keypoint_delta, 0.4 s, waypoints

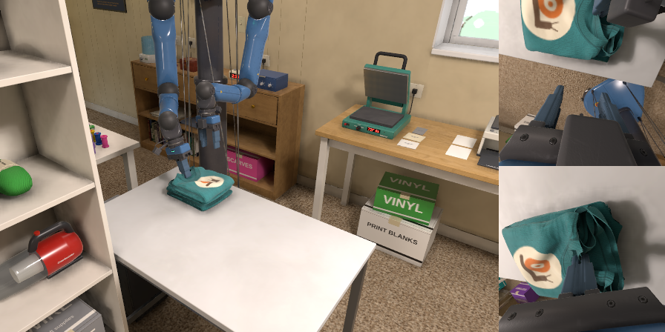R -238 749 1325, 29 94 -21, -76 35 55, 2. L -151 675 1451, 8 98 -18, -80 17 58, 60. Base. Camera 823, 1 47 88, 100 -2 0

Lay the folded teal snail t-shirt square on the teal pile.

R482497512515490490523490484 L500500500 B500500500
